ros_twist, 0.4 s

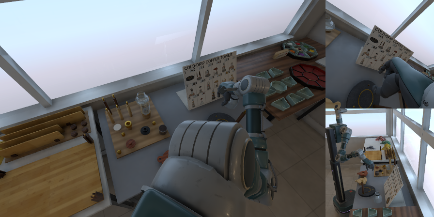R 54 -631 249, 1 -1 -100, 59 -81 2, 26, tips 15 18 124, 15 75 125, 7 44 75, -10 40 66, -21 39 60. Base. Head -61 53. Camera 84 -71 804, 29 -53 -80, -88 -48 0

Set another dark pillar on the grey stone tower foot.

twist: {linear: {x: 0.222, y: 0.077, z: 0.008}, angular: {x: 0.00, y: 0.01, z: 0.04}}
gripper: {position: 0.026}
thumb: {thumb_x: 0.000, thumb_y: 0.000, thumb_z: 0.000}
index: {index_x: 0.000, index_y: 0.000, index_z: 0.000}
middle: {middle_x: 0.000, middle_y: 0.000, middle_z: 0.000}
ring: {ring_x: 0.000, ring_y: 0.000, ring_z: 0.000}
little: {little_x: 0.000, little_y: 0.000, little_z: 0.000}
cmd_vel: {linear: {x: 0.000, y: 0.000}, angular: {z: 0.000}}
head: {pan: 0.00, tilt: 0.00}
